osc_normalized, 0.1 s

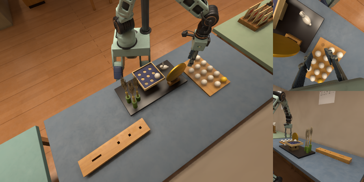R 228 412 116, -1 -1 -100, -98 19 0, 52. Base. Camera 792 139 772, -47 -8 -88, -2 100 -8

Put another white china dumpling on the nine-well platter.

[0.026, 0.045, -0.058, -0.004, -0.002, 0.000, 0.25, 0.000, 0.000, 0.000]
